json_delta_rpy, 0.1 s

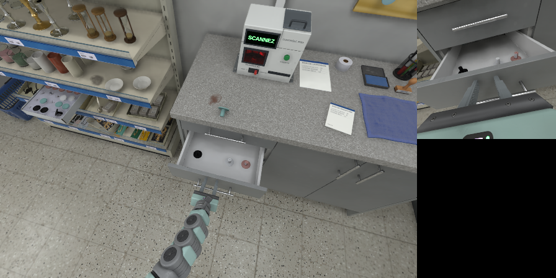R 406 298 698, 61 61 -50, 70 -71 0, 42. Base. Head 60 60. Camera 253 57 1603, 25 43 -87, 87 -50 0

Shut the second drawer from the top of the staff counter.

{"arm": {"position": {"x": 14.7, "y": 14.4, "z": -0.1}}}
